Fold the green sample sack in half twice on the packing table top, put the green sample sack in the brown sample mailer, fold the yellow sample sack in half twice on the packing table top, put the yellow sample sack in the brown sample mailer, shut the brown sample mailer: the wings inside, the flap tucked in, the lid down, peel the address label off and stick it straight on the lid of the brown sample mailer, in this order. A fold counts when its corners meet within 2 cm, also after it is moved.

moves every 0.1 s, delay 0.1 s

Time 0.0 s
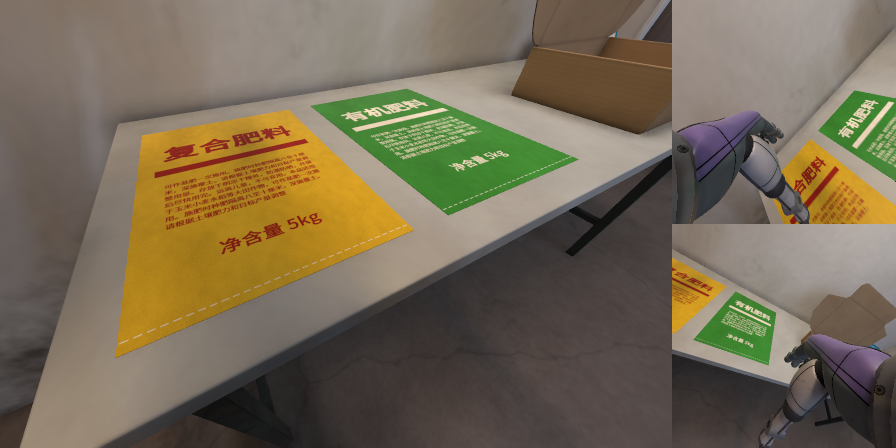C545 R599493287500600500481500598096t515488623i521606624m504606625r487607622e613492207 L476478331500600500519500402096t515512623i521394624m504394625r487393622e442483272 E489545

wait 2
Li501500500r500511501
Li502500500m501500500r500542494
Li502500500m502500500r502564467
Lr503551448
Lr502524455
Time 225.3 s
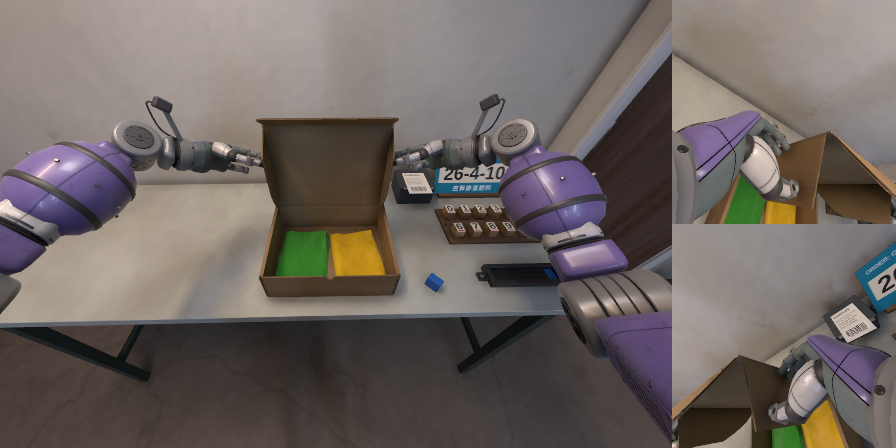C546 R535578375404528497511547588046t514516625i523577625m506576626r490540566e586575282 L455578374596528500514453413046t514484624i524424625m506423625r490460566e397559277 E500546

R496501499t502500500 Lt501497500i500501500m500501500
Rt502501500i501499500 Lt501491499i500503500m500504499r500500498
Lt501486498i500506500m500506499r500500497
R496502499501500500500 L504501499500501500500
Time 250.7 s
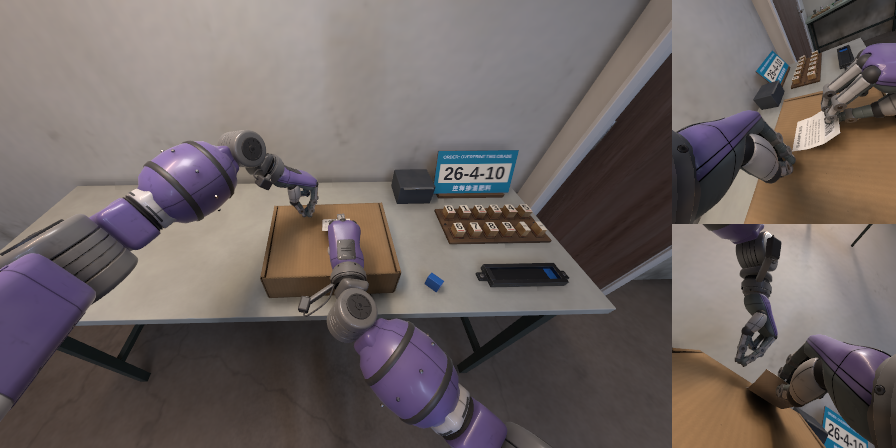C546 R500609346498560580497420560000t515544623i523554625m506554625r490543556e559610244 L481609364505600493418500443000t515459624i524450625m506450625r490459560e420564293 E500546

R501513495 L511502500
R500508497 L507502499
L503501500
hold
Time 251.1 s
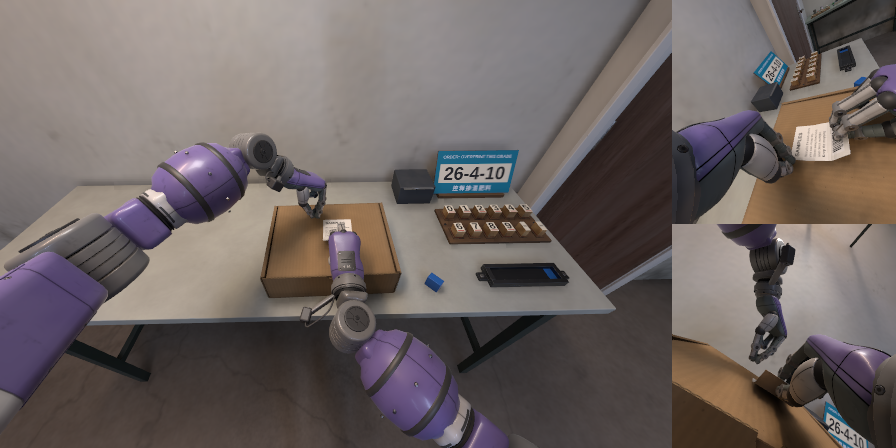C546 R500615344498560580497420560000t515543623i523554625m506554624r490543556e559610241 L485610364505600493418500443000t515459624i524450625m506450625r490459560e423565294 E500546

hold
L501500500
L506501499
L512503500
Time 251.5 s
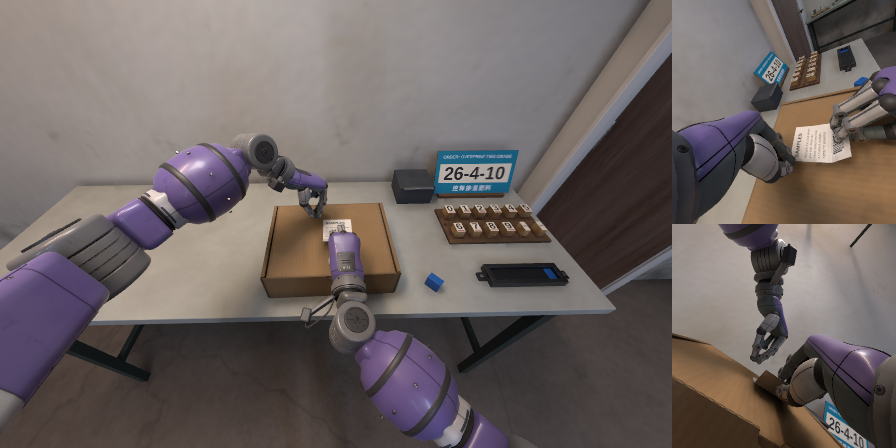C546 R500615344498560580497420560000t515543623i523553625m506553624r490543556e559610241 L486610364505600493418500443000t515459624i524450625m506450625r490459560e423565294 E500546

L521506500
L527508500
L526510500
L521511500
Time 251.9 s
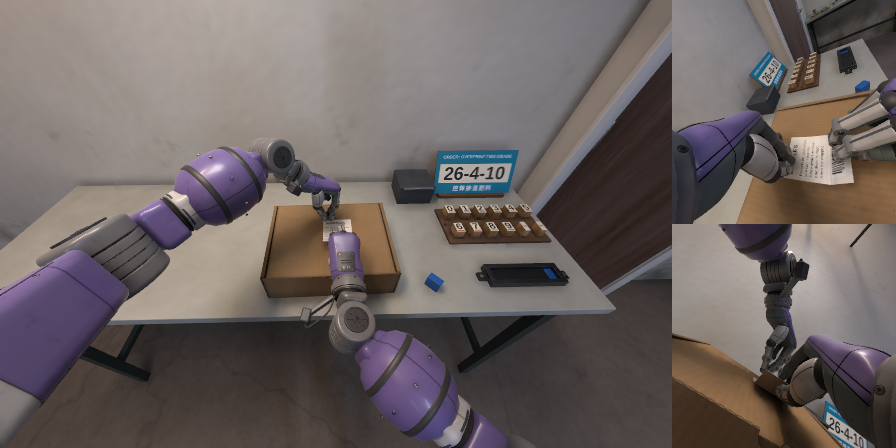C546 R500615344498560580497420560000t515543623i523553625m506553624r490543556e559610241 L495613364505600493418500443000t515459624i524450625m506450625r490459560e429566295 E500546

L512512500
L505512500
L500509500
L499507500
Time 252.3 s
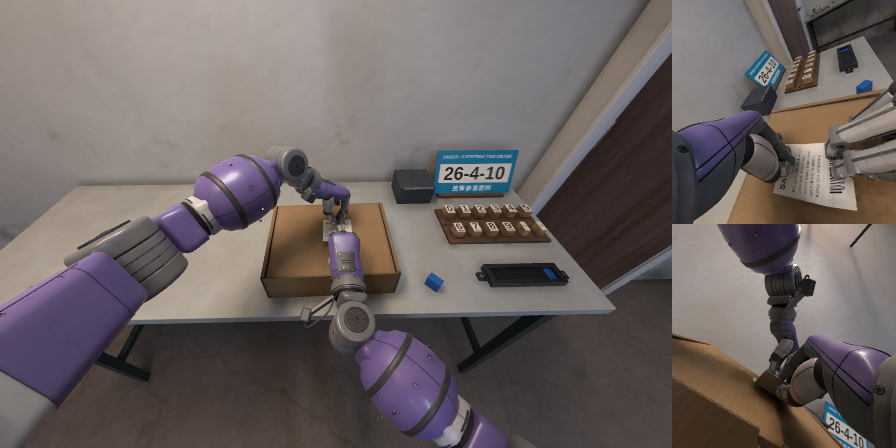C546 R500615344498560580497420560000t515543623i523553625m506553624r490543556e559610241 L500617365505600493418500443000t515459624i524450625m506451624r490459560e434568296 E500546

hold
hold
Lt501489496i498505498m500503499
R500500500 Lt502481493i497509497m499506497r500500499
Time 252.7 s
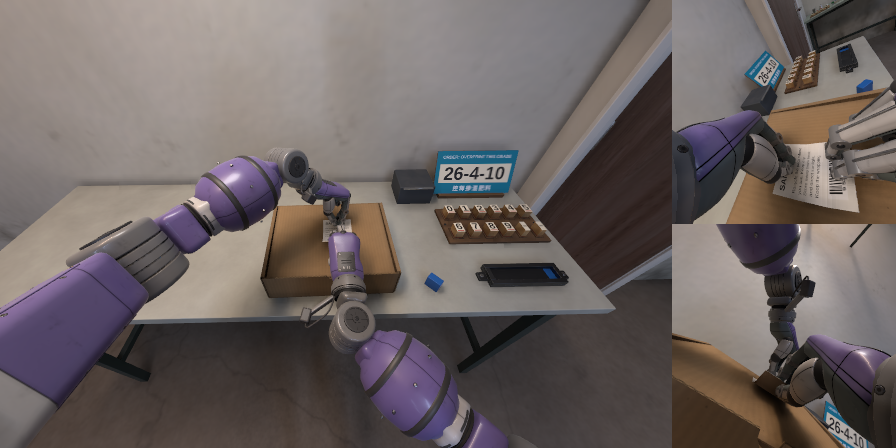C546 R500615344498560580497420560000t515543623i523553625m506553624r490543556e559610241 L500618365505600493418500443000t515459624i524450625m506452623r490459560e434568296 E500546

Lt502479491i497509496m499507496r500499498
Lt502480492i497509496r500499497
L498502500
L498499499t503482492r500499498
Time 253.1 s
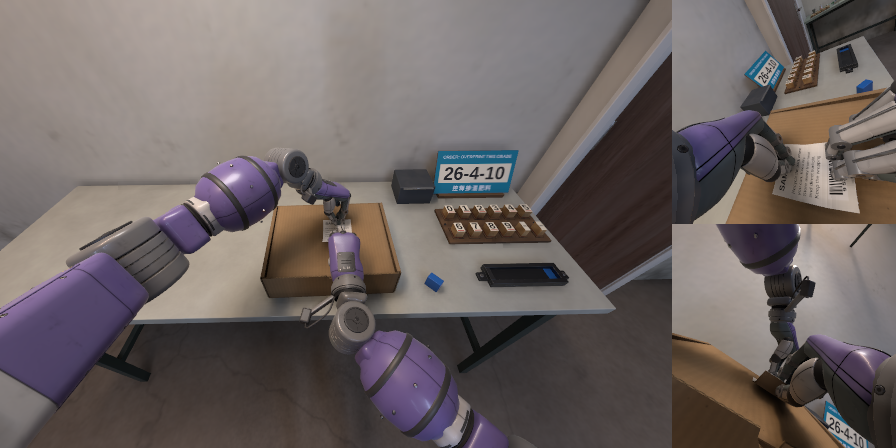C546 R500615344498560580497420560000t515543623i523553625m506553624r490543556e559610241 L500618365505600493418500443000t514456623i523451625m505452623r490458558e434568296 E500546

L498494495r500499498e491496500
L499490490
L500492483
L501499479
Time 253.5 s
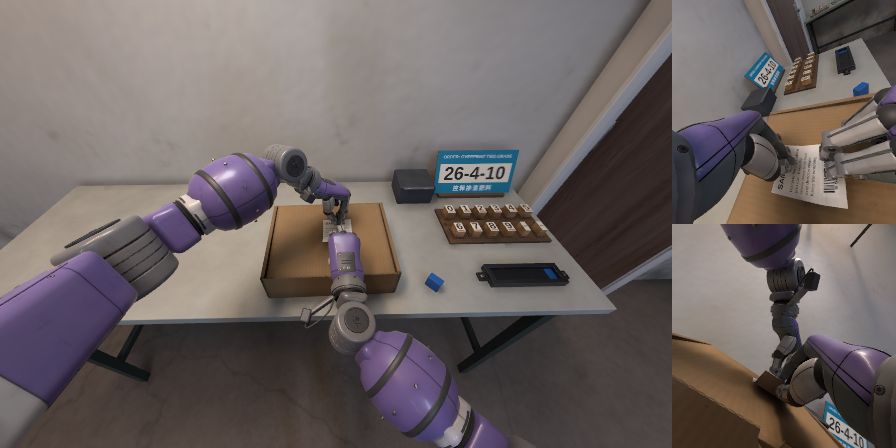C546 R500615344498560580497420560000t515543623i523553625m506553624r490543556e559610241 L500615362505600493418500443000t514456623i523450625m504452623r490457556e431567296 E500546

L501506484
L501509491
L500510497t502490496i499506497m501504498r500499498
L500508499t501499500i501501500m501500501
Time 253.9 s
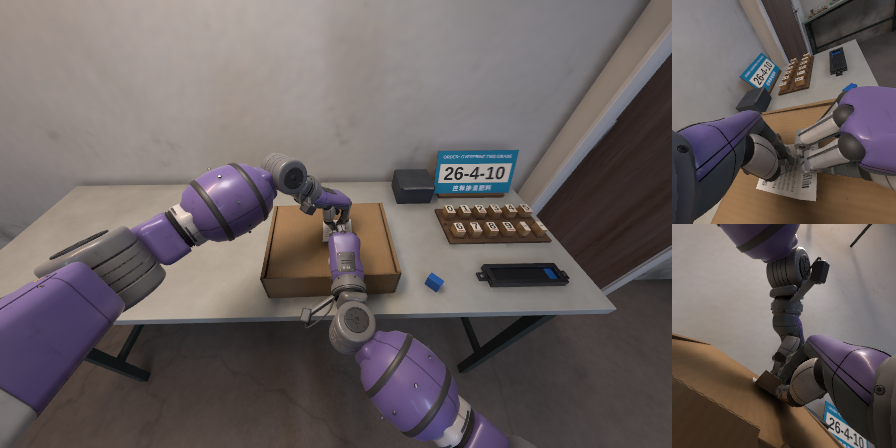C546 R500615344498560580497420560000t515542623i523553624m506553624r490543556e559610241 L500617356505600493418500443000t514456623i523450625m505452623r490457556e427569293 E500546

Lt501493497i500505498m501503499r500500501
Rt502514494 Lt502484493i498509496m500507496r500501502
L499506499t502482492i497510496m500509496
Lm499508496
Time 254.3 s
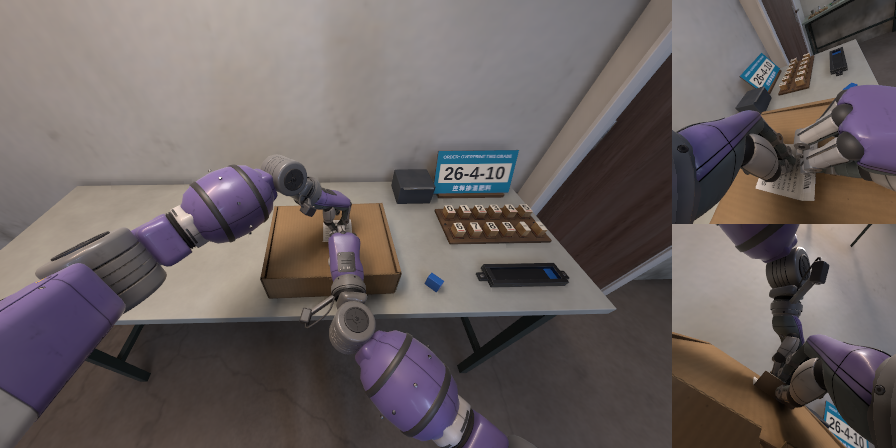C546 R500615344498560580497420560000t514541624i522552624m506552624r490543556e559610241 L500618356505600493418500442000t515456623i524451625m506451624r490457556e427570293 E500546

Rt501511496i499494497m499495497
Rt500504499i500498499m500498499
Rt500499500i500501500m500501500 Lr500500499
Rt500499500i500502500m500502500
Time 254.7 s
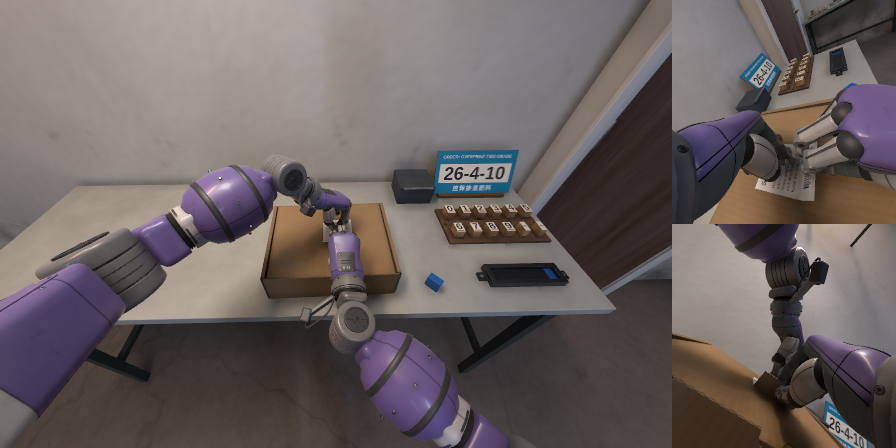C546 R500615344498560580497420560000t514540624i523552624m506552624r490543556e559610241 L500618356505600493418501443000t515455623i524452625m505453624r490457556e427570293 E500546

Rt500499499i500503500m500503500
Rt500499499i500503500m500503500
Rt500495500i500506501m500506501r500499502
Rt501491500i501509501m500509501r500499505
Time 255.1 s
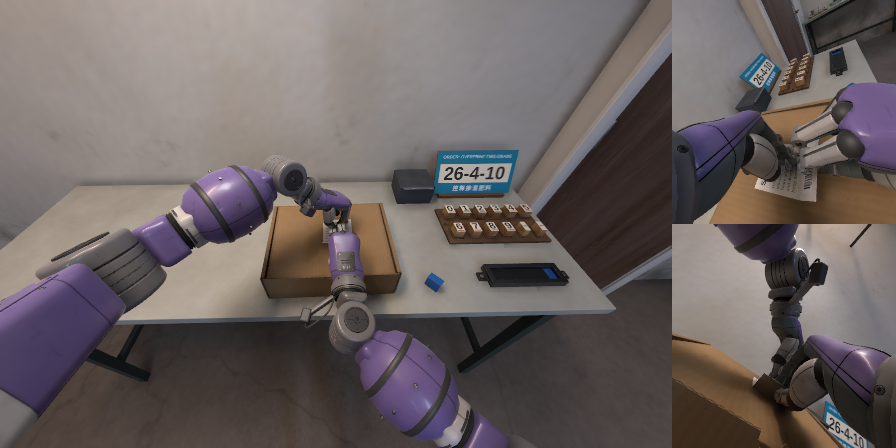C546 R500615344498560580497420560004t514536624i523555624m506555624r490543556e559610241 L500618356505600493418501443000t515455623i524452625m505453624r490457555e427570293 E500546

Rt501490500i501508501m500508501r500499505
Rt501492500m500506501r500499506
Rt501495500i500503501r500499505
Rr500499504
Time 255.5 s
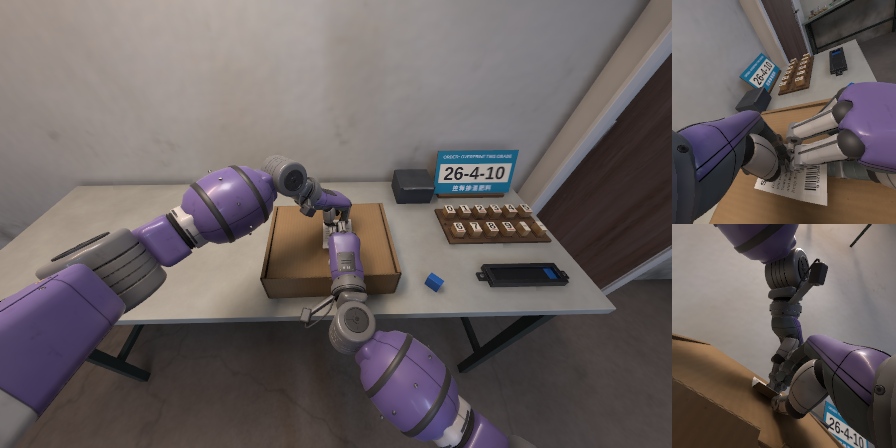C546 R500615344498560580497420560023t515526624i524564625m506564625r490541562e559610241 L500618356505600493418501443000t515455623i524452625m505453623r490457555e427570293 E500546

Ri500501500
Rt501500500
Rr500500501
R500500499t500501500
R500500498
R500500495t500502500
R500499492
